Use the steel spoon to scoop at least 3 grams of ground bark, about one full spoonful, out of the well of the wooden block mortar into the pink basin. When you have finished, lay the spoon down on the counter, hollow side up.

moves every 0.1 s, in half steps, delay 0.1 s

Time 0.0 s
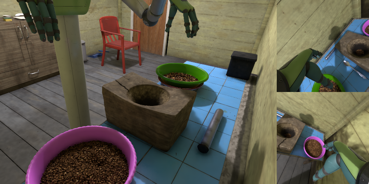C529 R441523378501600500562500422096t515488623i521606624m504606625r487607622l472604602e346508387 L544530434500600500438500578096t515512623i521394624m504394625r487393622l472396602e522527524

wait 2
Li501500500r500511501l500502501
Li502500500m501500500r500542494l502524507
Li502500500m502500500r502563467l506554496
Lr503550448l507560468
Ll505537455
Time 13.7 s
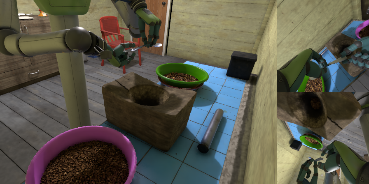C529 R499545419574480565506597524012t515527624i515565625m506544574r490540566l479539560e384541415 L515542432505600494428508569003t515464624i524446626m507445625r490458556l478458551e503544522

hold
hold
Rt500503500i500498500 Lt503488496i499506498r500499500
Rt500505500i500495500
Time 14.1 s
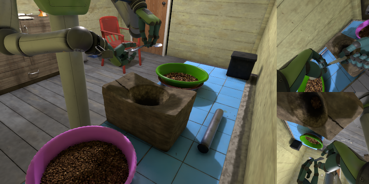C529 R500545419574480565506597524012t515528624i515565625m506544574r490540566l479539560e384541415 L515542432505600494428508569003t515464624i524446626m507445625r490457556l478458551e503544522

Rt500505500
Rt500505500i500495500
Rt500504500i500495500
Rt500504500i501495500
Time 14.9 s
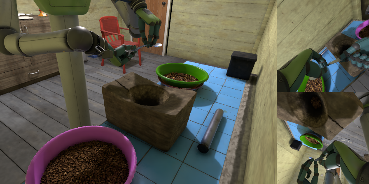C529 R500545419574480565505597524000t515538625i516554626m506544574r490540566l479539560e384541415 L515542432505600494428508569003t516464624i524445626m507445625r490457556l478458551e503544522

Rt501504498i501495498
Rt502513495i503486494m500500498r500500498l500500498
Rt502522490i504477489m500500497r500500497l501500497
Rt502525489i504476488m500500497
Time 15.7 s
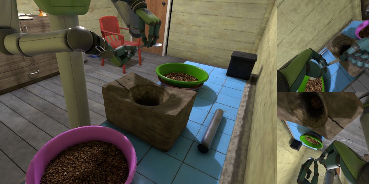C529 R500545419574480565505597524000t515540624i517551625m506544568r491540561l479540555e384541415 L515542432505600494428508569003t516464624i524446626m507446625r490457556l478458551e503544522

hold
Rm500500497r500500497l500501498 Lt501491497i499505498m499503498
Lt500497499i499502499m500501499
Rt504523490m500500497r499501498l500501498 Lt500501500i500499500m500499500
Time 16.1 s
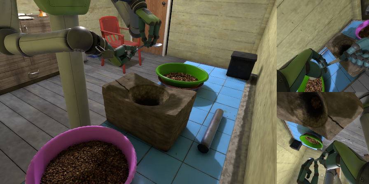C529 R500545419574480565505597524000t515541624i517551625m506544565r491540558l479541553e384541415 L515542432505600494428508569004t516464624i524446626m506445625r490457556l478458551e503544522

Lt500501500i500498500m500499500
Lt500501500i500498500m500498500
Rm500501499r500501499l500501499 Lt500502500i500497500m500497500
Lt500505500i500493500m500493500r500501501l500501501
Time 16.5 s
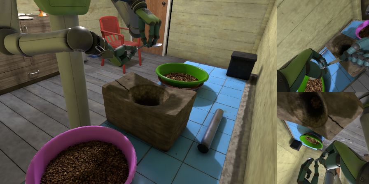C529 R500545419574480565505597524000t515540624i517551625m506544563r490541557l478541551e384541415 L515542432505600494428508569008t516466625i524443626m506443625r490457556l478458551e503544522

Lt500504500r500500503
Rr500502499 Lt500501500r500501504l501502505
Ll501501504
L500498500t499501500i499498500m500498500r500503504
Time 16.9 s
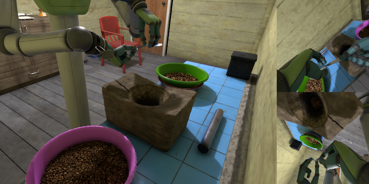C529 R500545419574480565505597524000t515540624i517551625m506545563r490543556l478542551e384541415 L515542432505600494428508569017t516469625i524437626m506437625r490458560l479460555e503544522

L500490500t499503500i499497500m500497500r500502504l501501503e509494495
R499500497499500502500 L500478500
R496498489498500504500 L507468494501506498500r500500502l500501502
R491498476496502505500 L518464486503512499500r500500502l500500502
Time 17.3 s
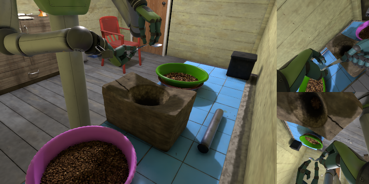C529 R499545418574481565504597523000t515540624i517551625m506545563r490543556l478542551e384541414 L515538431506600494429508570023t515472625i523434626m506434625r490460564l479461558e505542520

R483496452491504509500 L536476475502522501500
R474492433488504516500 L549488466502530501500
R469490417483504521500 L555496462504534502500
R467492407481504522500 L556500460504536502500
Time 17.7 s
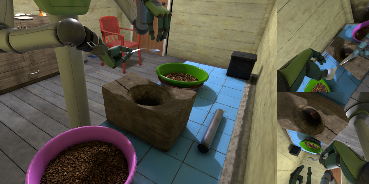C529 R494544404577495564494599515000t515540624i517551625m506545563r490543556l478542551e382535406 L525534424504600496445505583023t515472625i523434626m506434625r490460566l479461559e511536517

R462490398480504524500 L559502459502536501500
R463490401480504524500 L560502457502536501500
R468488408480506524500 L560502457502538501500
R475490417480506524500 L559500459502536501500
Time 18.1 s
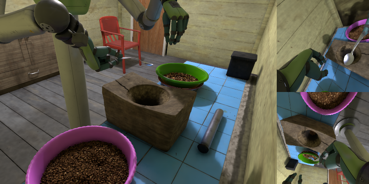C529 R487543383578519560477597500000t515540624i517551625m506545563r490543556l478542551e382524396 L538535415502600498471503596023t515472625i523434626m506434625r490460566l479461559e518528512

R487490439479504526500 L558502461503536499500
R496490456478502527500 L557502458503536499500
R509492476477500529500 L555502459502536501500
R517492488477500529500 L550500464502532501500
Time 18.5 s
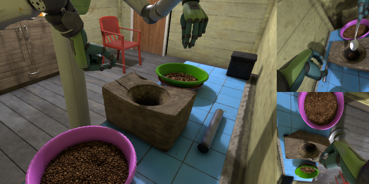C529 R485542372573543553458589485000t515540624i517551625m506545563r490543556l478542551e387514391 L550535407500600500497500600023t515472625i523434626m506434625r490460566l479461559e522518503

R520492494477500529500 L539502474500524500500
R521496497478500527500 L524502482500514500500
R523508502479500526500 L512500493501508498500
R522520506482500525500
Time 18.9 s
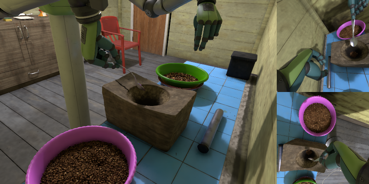C529 R490543371561566544440575471000t515540624i517551625m506545563r490543556l478542551e398507391 L556535403500600501511499599023t515472625i523434626m506434625r490460566l479461559e523511496

R520526509483500521500 L500500500
R519530511485500517500
R513526510490500511500t505523489
R509518509495500506500
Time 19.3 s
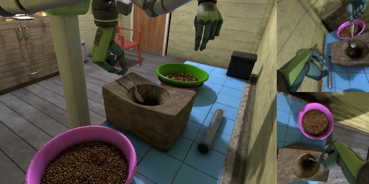C529 R493549373552577537431563464000t515540624i517551625m506545563r490543556l478542551e406505394 L556535403501600501511499599023t515472625i523434626m506434625r490460566l479461559e523511496

hold
R502502501
hold
hold
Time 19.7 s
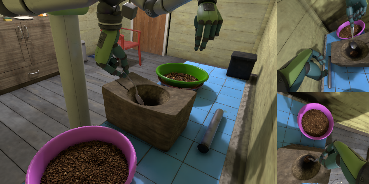C529 R494550374551578536431562464000t515541623i517551625m506545563r490543556l478542551e407505394 L556535403501600501511499599023t515472625i523434626m506434625r490460566l479461559e523511496

R503514504496502503500
R508528506496502505500e510500507
R512540508495500506500
R514544509493500506500
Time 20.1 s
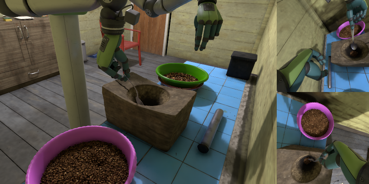C529 R495556375549581534428559463000t515541623i517551625m506545563r490543556l478542551e410505396 L556535403501600501511499599023t515472625i523434626m506434625r490460566l479461559e523511496

R510544507497502501500
R503540504505502494500
R492536494512500484500
R485534489518500475500
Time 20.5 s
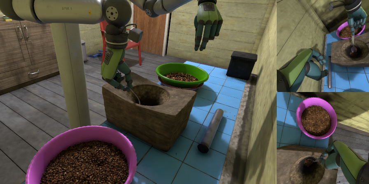C529 R496565375553577536431563465000t515541623i517551625m506545563r490543556l478542551e409509398 L556535403501600501511499599023t515472625i523434626m506434625r490460566l479461559e523511496

R483534490522500473500
R486532491522500473500
R492522494518500475500
R497512496513500482500
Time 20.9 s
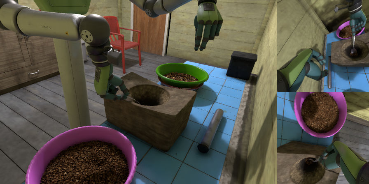C529 R494570374566559546445580476000t515541623i517551625m506545563r490543556l478542551e400517397 L556535403501600500511499599023t515472625i523434626m506434625r490460566l479461559e523511496

R499504497507500490500
R500502500502500496500
hold
R500498500
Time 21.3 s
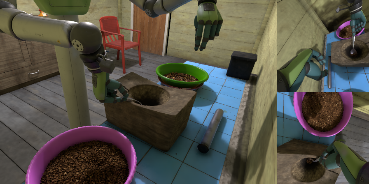C529 R494571373569555548449583478000t515541623i517551625m506545563r490543556l478542551e399518397 L556535403501600501511499599023t515472625i523434626m506434625r490460566l479461559e523511496

hold
hold
hold
hold
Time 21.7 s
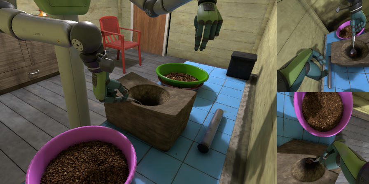C529 R494571373569555548449583478000t515541623i517551625m506545563r490543556l478542551e399518397 L556535403501600501511499599023t515472625i523434626m506434625r490460566l479461559e523511496

R502500501
hold
R504502502
Rt506523490
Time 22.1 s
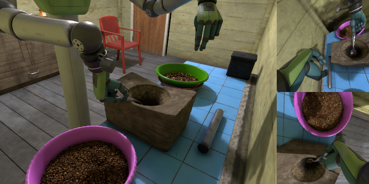C529 R494571373569555548449583478000t515541623i517551625m506545563r490543556l478542551e399518398 L556535403501600501511499599023t515472625i523434626m506434625r490460566l479461559e523511496

R503502504
hold
R500500500
hold
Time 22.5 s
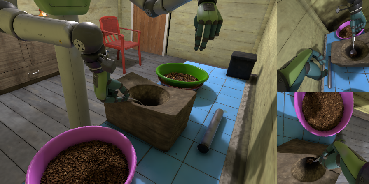C529 R495571374569555548449583478000t515540624i517551625m506545563r490543556l478542551e400518398 L556535403501600501511499599023t515472625i523434626m506434625r490460566l479461559e523511496

hold
hold
hold
hold
